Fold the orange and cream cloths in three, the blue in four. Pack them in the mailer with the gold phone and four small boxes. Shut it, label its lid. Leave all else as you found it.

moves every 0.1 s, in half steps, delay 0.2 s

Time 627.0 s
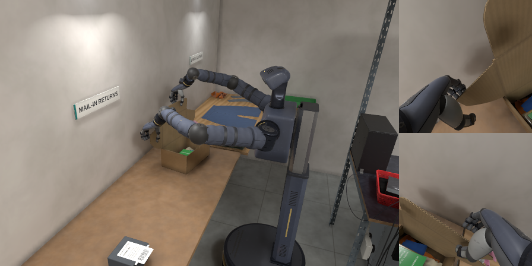C524 R469645681501600500412501548041t515520624i521575625m504576625r487576622l472577609e558617710 L439679620499600509588505452050t515485624i521421626m504420625r488420622l473418609e505632536

R498498500t500503500i500497500m500496500
R496498502t500504500i500496500r500496500l500496500 L502500498
R496498502500500502500t500503500i500496500m500496500r500497500 L502500498
R496500502t500503500i500496500m500496500r500496500l500496500 L502500500
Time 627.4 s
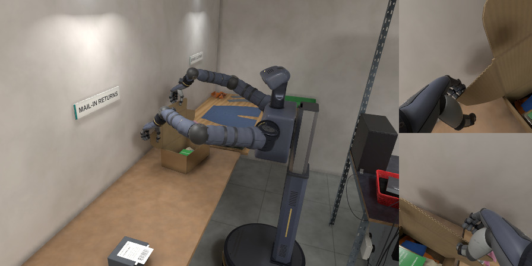C524 R469645681501600500412501548036t515522624i521572625m504574625r487571622l472574609e557617710 L439679620499600509588505452050t515485624i521421626m504420625r488420622l473418609e505632536

Rt500503500i500496500m500496500
R496500502t500503500i500496500m500496500r500496500l500496500 L502500500
Rt500504500i500496500m500496500
R496500502i500496500m500496500r500496500l500496500 L502500500
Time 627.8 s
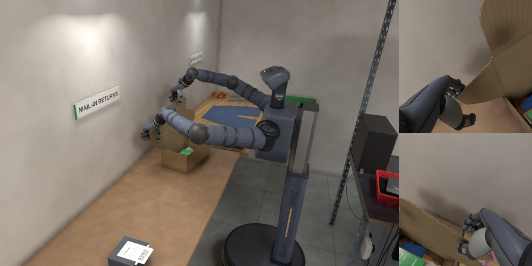C524 R468645681500600500412500548028t515525624i521567625m504569625r487567622l472570609e557617710 L439679620499600509588505452050t515485624i521421626m504420625r488420622l473418609e505632536

R496500502t500504500i500496500m500496500 L502500500
R496498502t500504500i500496500m500496500r500496500l500495500 L502500500
R496498502t500504500i500497500m500496500 L502500500498500502500
Rt500504500i500496500m500496500r500496500l500496500 L502500500
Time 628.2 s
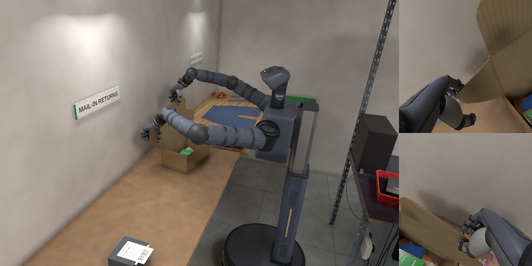C524 R467645682500600500412500548019t515529624i521563625m504564625r487563622l472566609e557617709 L440679620499600509588505452050t515485624i521421626m504420625r488420622l473418609e505632536

R498500502t500505500m500496500r500497500 L502500500500500500500
R498500502t500501500i500501500m500501500r500495500l500496500 L506500496
Rt500504498i500499499m500500499 L514500492
Rt500508497i500497499m500500499 L518498490
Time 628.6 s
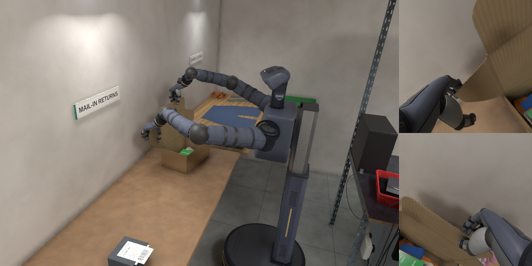C524 R466644682500600500412500548011t515533625i521559625m504559625r487558622l472561609e556617709 L440679620499600508588505452050t515485624i521421626m504420625r488420622l473418609e505632535

Rt501511496i500495498m500498499 L520498490
L520498490
Rt501506498i500497499m500498500r500499500l501499500 L520498492
L518498494
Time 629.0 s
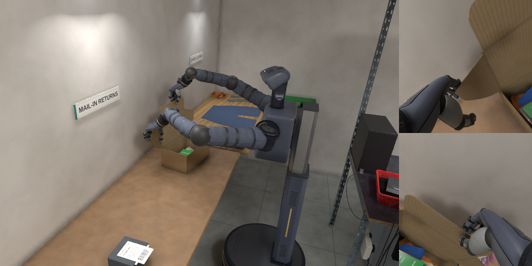C524 R466644682500600500412500548002t516540622i521556624m504559624r487556622l472558609e556617709 L444679617499600509588505452050t515485624i521420626m504420625r488420622l473418609e506632531

L518498494
Rt500505499m500499500r500497499l500499500 L520498496
L520498498
Ri500498500m500499500 L520498498i501502499
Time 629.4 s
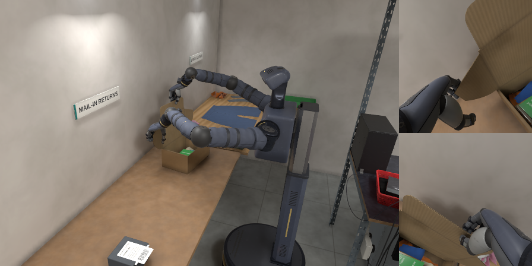C524 R466644682500600500412500548001t516540622i521555624m504558624r487556622l473557609e556617709 L448679616499600508588505453051t515485624i521419626m504420625r488420622l473418609e507632528

Rt501507498m500499500r501497499 L520498498i501503499
Ri500498500 L518498500
Rm500499500 L516496500
L516496502
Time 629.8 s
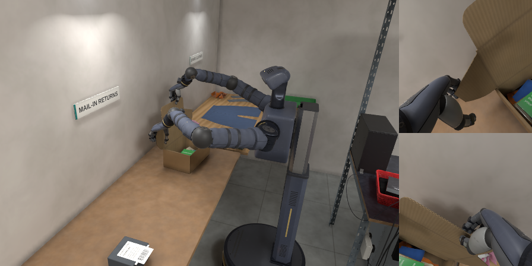C524 R466644682500600500412500548001t516540623i521554624m504557624r487556622l472557609e556617709 L452679615499600508588505453051t515485624i521420625m504420625r488420622l473418609e508632526

Rt500506498r500497499 L518498502i500503500
R500500502500502502500t500504499i499500500 L514498502
Ri500501500
R500500500t501503499m500501500l500499500 Li500502501
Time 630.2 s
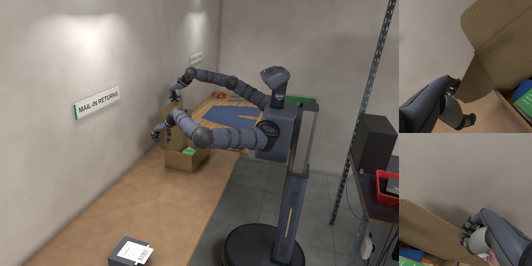C524 R466644682500600500412500548001t515539623i521554624m504556624r487556622l472558609e557617709 L455678615499600508588505453050t515485624i521421625m504420625r488420622l473418609e509631525

Rt501502499
hold
L502500500
Rt501507498i500498500m500499500 L508500500e504492496
Rt501509498i499497500l500498500 L520500498
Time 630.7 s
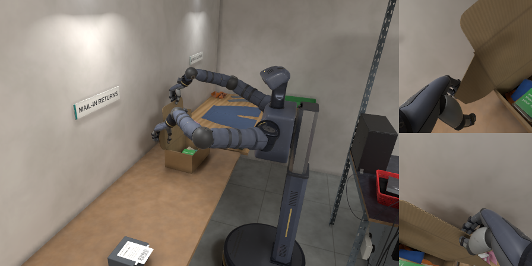C524 R466644682499600500413500549003t515537623i521555624m504557624r487555622l472558609e557617709 L455678615499600508588505453050t515485624i521421626m504420625r488420622l473418609e509631525

Rt501510497i499497499m500498500r501497499 L532498495i501502499
Rt501508498m500499500 L536498497
Rt501506498i500500499 L534498499
Rt501503499i501501500m500501500r500497499 L534498505
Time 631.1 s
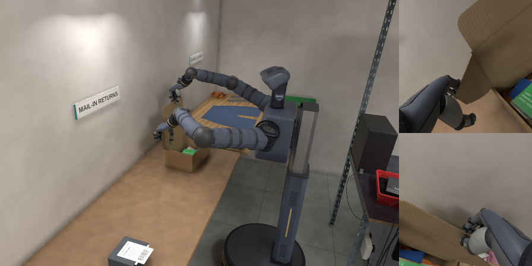C524 R466644682499600500413500548001t515538623i520553624m504555624r487556622l472558610e557618709 L460678615499600509588505453050t515485624i521420626m504420625r488420622l473418609e510630522

Rt501502499i501502501 L534496507
Rt500502500m500502501 L534496509
Rl500498499 L534498513i500503500
Rt500505499 L532498517500502500500
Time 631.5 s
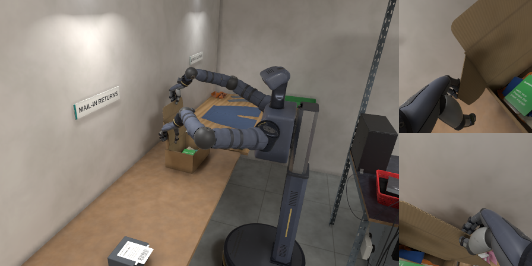C524 R466644682499600500412500548003t515537624i521553624m504556624r487555622l472557610e557618709 L466678616499600508588505453051t515485624i521420625m504420625r488420622l473418609e511630522

Rt501504499 L524498516
Rt501503499 Li500502500
Rt501502499i500501500l500499500
hold
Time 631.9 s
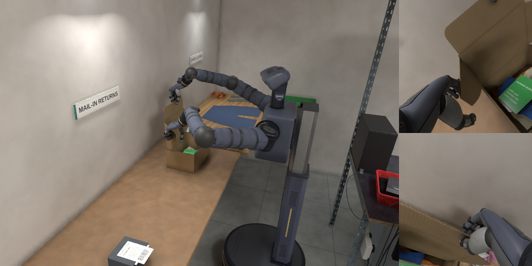C524 R466644682499600500413500548005t515536624i521555625m504557625r487555622l472557609e557618709 L473677618499600508588505452050t515485624i521422625m504420625r488420622l473418609e510629523

Rt500502500 Li500501500
Rt501504499 L506498504502500500500
Rt501506499i500498500m500499500l500498499 L516500508506500500500i500501500
Ri500499500 L522500510508500500500i500500501
Rt501505499 L524500510508500502500i500499500e504498492
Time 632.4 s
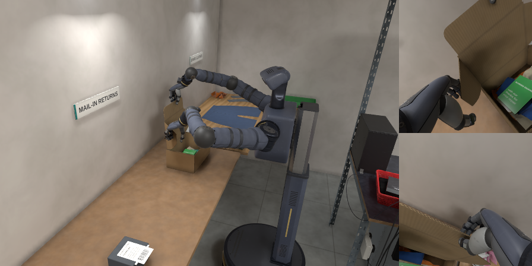C524 R466644682499600500413500549006t515535624i521556625m504557625r487554622l472557610e557618709 L474677619499600510588506452050t515485624i521422625m504420625r488420622l473418609e511629522

Rt501504499l500499500 L522500514506500502500
Rt501503499i500501500m500501500 L522500522
L521500530
Rt501502500i500502501 L519500532i501502500
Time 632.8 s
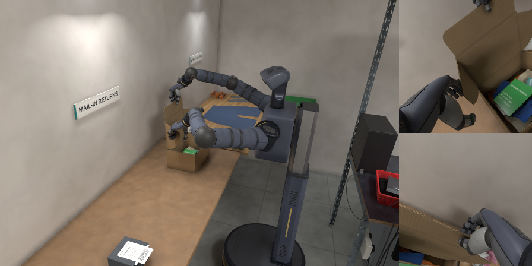C524 R466644682499600500413500548005t515535624i521554625m504556625r487554622l472557609e557618709 L478677622498599515588509453051t515485624i520420625m504420625r488420622l473418609e510629523

L517500532
Rt500503499 L513500532
L509500532
Rt500503499 L507500530
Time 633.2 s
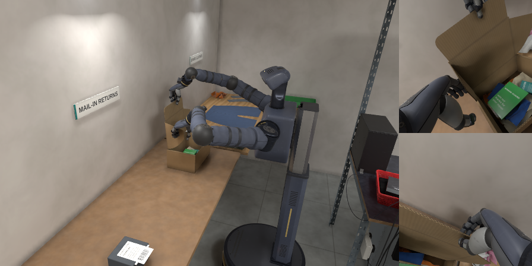C524 R466644682499600500413500549008t515534625i521556625m504557625r487554622l473557610e557618709 L482677627498599515588509453050t515485624i521421625m504420625r488420622l473418609e508628527

L504500524
Rt501502500
hold
hold
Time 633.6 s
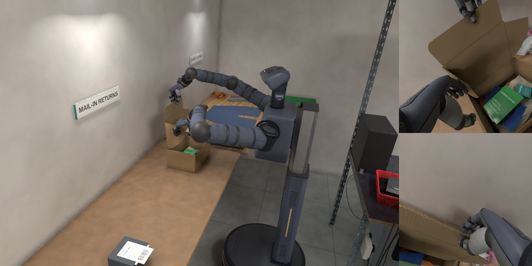C524 R466644682499600500413500549008t515534624i521557626m504557625r487554622l473557610e557618709 L483677633498599515588509453050t515485624i521422625m504420625r488420622l473418609e506628533

Li501499500
L500500498
L498500484e508494480
L497500466i500499500
L495498460
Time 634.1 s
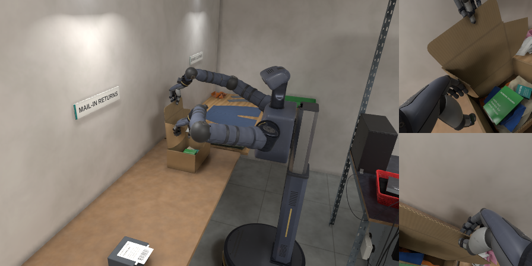C524 R466644682499600500413500549008t515534625i521557626m504557625r487554622l473557610e557618709 L483677633498599515588509453050t515485624i521422625m504420625r488420622l473418609e506628533

L491498462i500499500
Rm500501500 L487500466i500499500
L487500470
L492500480i500499500
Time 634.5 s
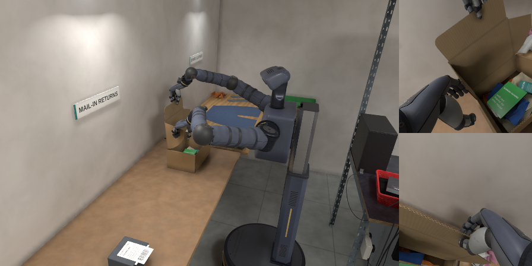C524 R466644682499600500413500549008t515534625i521557626m504557625r487554622l473557609e557618709 L482677626498599515588509453050t515485624i521421625m504420625r488420622l473418609e509628526

hold
hold
hold
R502500500500498500500t500502499r500500499 L508482498502500506500t500501500i500499500m500499500r500499500l500499500
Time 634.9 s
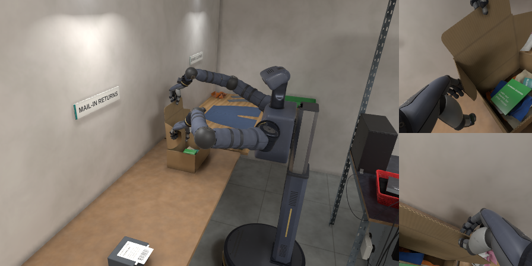C524 R466644682499600500413500549009t515534625i521557626m504558625r487554622l473557609e557618709 L480677621498599515588509453051t515485624i521420625m504420625r488420622l473418609e511630522

R506500500500496498500t500500499i500502500m500502500r500503500l500502500 L516466496504500512500t500502500i500498500m500498500r500498500l500498500
R508500498500496498500t500498500i500505500m500504500r500503499l500504500 L520458494504500514500
R508498498502496500500i500505500r500508500l500507500 L522460494504498514500t500503500i500497500m500498500r500498500l500498500
R508500498500496500500t500495500i500507500m500505500r500508500l499509500 L520460494504498514500t500502500e512480488
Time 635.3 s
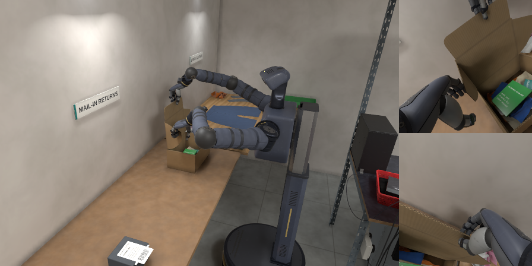C524 R467644682500600500412500547009t515534624i521557625m504559625r487555622l473558609e557618709 L482673621493598517587515453053t515486624i521419625m504419625r488419622l473417609e512628519

R508500498500496500500t500497500i500504500r500508500l500507500 L518462498504500514500t500504500i500496500m500497500r500497500l500497500
R508500498500494500500t500495500i500505500m500505500r500507500l500507500 L520478516504502516500i500498500
R506498500r500504500l500503500 L523494536508502520500t500504500i500497500m500496500r500496500l500496500
R506500500500496500500t500495500i500505500m500505500r500505500l500505500 L523502548510502522500t500503500m500497500l500499500
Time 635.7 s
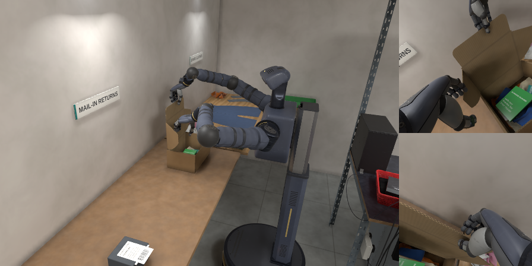C524 R469644681500600500410500544020t515530624i521564625m504564625r487564621l472567609e558618711 L486664620482596520585526454059t515490624i521415625m504417625r488416622l473414609e514625518

R506500500500496500500i500503500m500503500r500503500l500502500 L523502550510502522500t500504500i500497500m500496500r500496500l500497499
R508500498500496500500t500495500i500505500m500505500r500505500l500505500 L523502546508504522500t500504500i500497500m500496500r500496500l500497499
R508498496500494500500m500503500r500503500l500503500 L523504546508504524500t500504500i500497500m500496500l500496499e479502552
R508498496t500495500i500505500m500505500r500505500l500505500e508494506 L517514548510504524500t500504500i500496500m500496500r500496500l500496499
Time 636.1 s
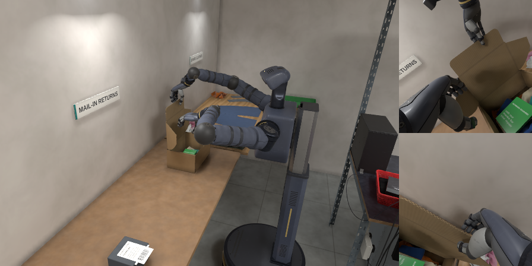C524 R470644681500600500409500541028t515525624i521569625m504569625r487569621l473571610e559618712 L489664629469591526580540455065t515493624i521413625m504413625r488413622l473412609e510626525

R508498500500496500500m500503500r500503500 L511524552512504524500t500504500i500496500m500496500r500496500l500497499
R506500500500496500500t501495500i500505500m500505500r500505500l500505500 L509530554510504524500t500504500i500496500m500496500r500496500l500497499
R506500498500496500500i500503500m500503500r500503500 L507532554510504524500t500504500i500496500m500496500r500496500l500497499
R506500498500496500500t500495500i500505500m500505500r500505500l500505500 L507532554511504526500t500504500i500496500m500496500r500496500l500497499e481538564
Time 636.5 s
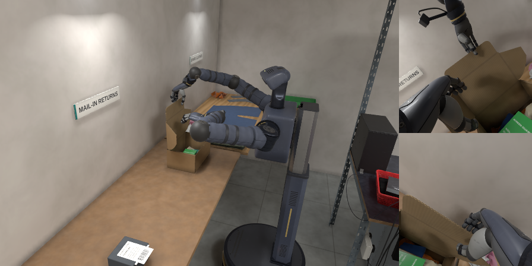C524 R472644681500600501408500538038t514521624i521574625m504574625r487574621l473576610e560617713 L493666640454582534570557457074t515498624i521408625m504408625r488408622l472406608e505629537

R506498498500496500500t500496500m500503500 L507528550510504524500e487534562
R506498498 L507516530506502514500m500499500
L502506510
L500500500
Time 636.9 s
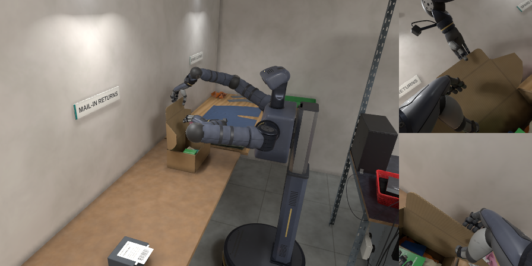C524 R473644680500600501406500535048t515516624i521579625m504579625r487579621l473581610e561617715 L494673652442570541557571460084t515502624i521404625m504404625r488403622l472403606e501637551

hold
hold
hold
L492514522506502508500t500501500i500499500m500499500r500499500l500499499
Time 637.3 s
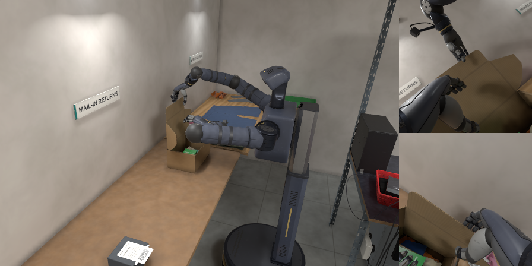C524 R473644680500600501406500535050t515514624i521579625m504579625r487580621l473582610e561617715 L494673653440568542556573460085t515503624i521403625m504404625r488403622l472403606e501638553

R500500500 L485528544510502514500t500503500i500498500m500497500r500497500l500498499
Re500500500 L481536556512502516500e497540552
Re500500500 L479534556512504518500t500503500i500497500m500497500r500497500l500497499e501538552
L481534554512504518500e503540548
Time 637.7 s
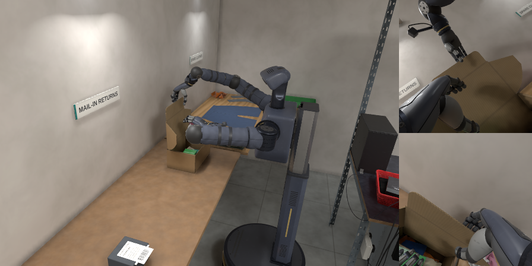C524 R473644680500600501406500535050t515514624i521579625m504579625r487580621l473582610e561617715 L492677659437562546551578464088t515505624i521402625m504402625r488401622l472401605e500644560

L481532552512502516500m500498500e505542546
L481522542510502512500e507532540
L479514532506500510500t501501500i500499500m500498500r500498500l500499500e505516528
L479510528506500508500m500499500
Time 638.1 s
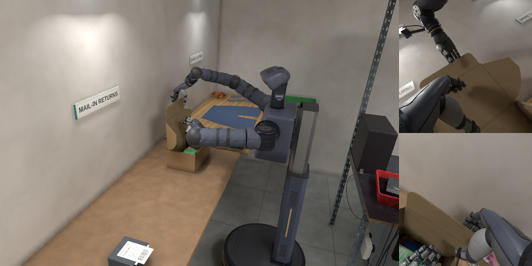C524 R473644680500600501406500535050t515514624i521579625m504579625r487580621l473582610e561617715 L487684671431550552540587470093t514507624i521399625m504399625r488399622l472399604e501652570

L481508528506500506500
L480506520504500504500
R502500498 L484502512
R508498496
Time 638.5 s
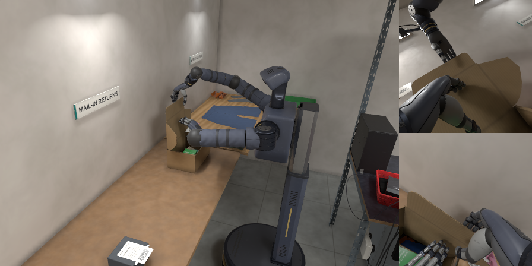C524 R473644680500600501406500535050t515514624i521579625m504579625r487580621l473582610e561617715 L483685677428544554535590473095t515508624i521398625m504398625r488397622l472399604e502655574

R516498494498498500500 L498498502r500500499
R520496494
R522496492
R522498492 L498500500
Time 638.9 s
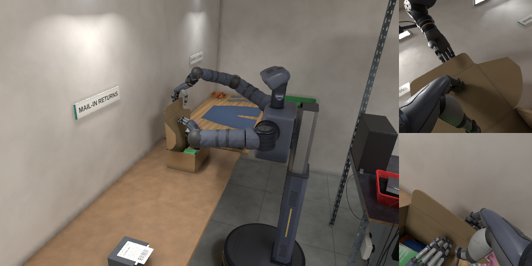C524 R475644679500600500406500534051t515514624i521580625m504580625r487580622l473582610e563617716 L481685679428543554535590474095t515508624i521398625m504398625r488398622l472399604e502656575

R524500490i499498500
R524502490m500498500
R524504490m500497500r501498500 Lr499498500
R524506492i500496500
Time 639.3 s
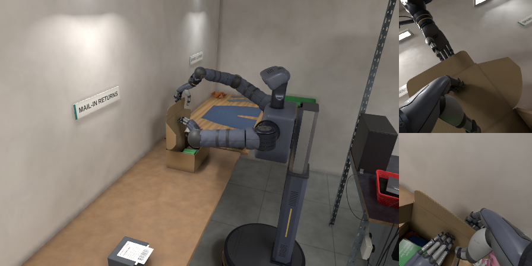C524 R480644678500600500406500534052t515514624i521581626m504582625r487581622l473582610e565617718 L481685679428543555534590474095t515508624i521398625m504398625r488399621l472399604e502656575

R524510492m500496499 Lr499497500
R524514490i500495499m500495499 Lr498496500
R522514490 Lr498495500
R512512494i500495499m501494499r500498500 Lr498494500
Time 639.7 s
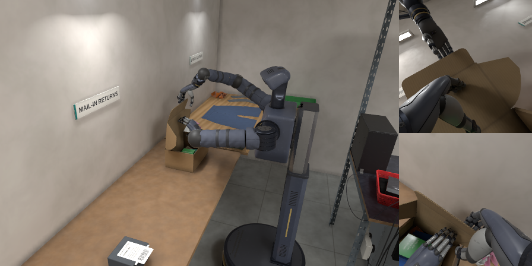C524 R485645676499600500406499534053t515514624i521582626m504582626r488581622l473582610e566618721 L482685679428542555534591475095t515508624i521398625m504398625r488400621l472399604e502656575

Ri500494500r500498500
Lr498493500
R502504498m500494499 Lr498492499
hold
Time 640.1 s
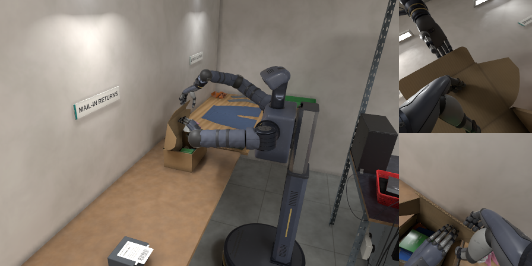C524 R487646675499600500406499535051t515514624i521580625m504581625r488580622l473582610e567618721 L482685679428542554534591475095t515508624i521398625m504398625r488401622l472399604e502656575

Lr498492498
Rr499500500 Lr498491498
Ri500495499r500501500
Rr500501500 Lr498491498
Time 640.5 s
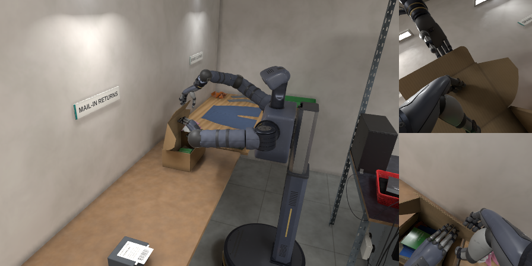C524 R487646675500600500406500535050t515514624i521579625m504579625r488579622l473582610e567618721 L481686679428543554534590474095t515508624i521398625m504398625r487400622l472399604e502656575

hold
Ri500496500
Lr498491497
Rm500496500
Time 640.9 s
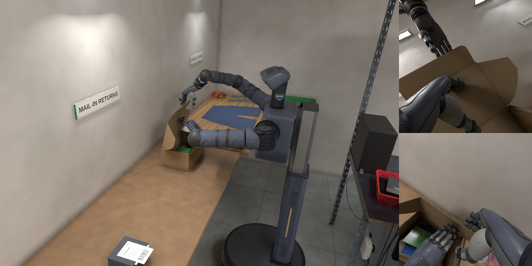C524 R487646675500600500406500535050t515514624i521579625m504579625r488580622l473582610e567618721 L481686679428543554535590474095t515508624i521398625m504398625r487398622l472399604e502656575

hold
Lr499491498
hold
hold
Ri500497500
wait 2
R508506494500500498500
R514512492m500497499
R518516492e506498506
R516518494
R516518494 Lr499491497
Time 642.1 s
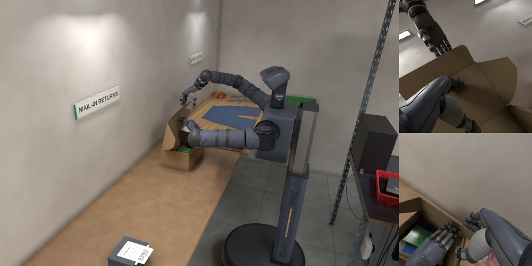C524 R488647674500600500406500535050t515514624i521579626m504580625r488580622l473582610e568618722 L481686679428543554535590474095t515508624i521398625m504398625r487398622l472399604e502656575

R514520494m500495499
R512520494500500496500
R512522494
R512524496m501494500
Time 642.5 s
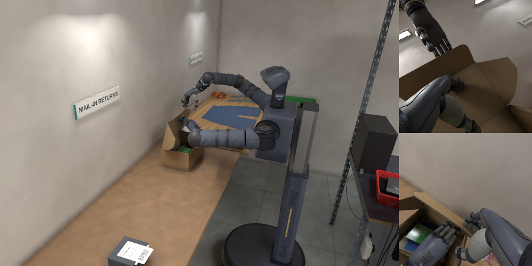C524 R491650674499600500406499535051t515514624i521579626m504581625r488580622l473582610e569619723 L481686679428543554535590474095t515508624i521398625m504398625r487398621l472399604e502656575

R510524496
R508526496m501493500 Lr499491498
R508526496i500498499
Ri500499499 Lr499494499
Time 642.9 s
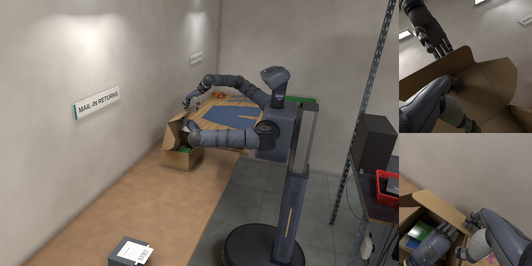C524 R493653673500600500406500535050t515514624i521578625m504580625r488580622l473582610e569621724 L481686679428543554535590474095t515508624i521398625m504398625r487396621l472399604e502656575

Ri500501500
Ri500503500m500495499 Lr499495499
Ri500503501m499496499 Lr499496499
R500508500
R502514500 Lr499497500
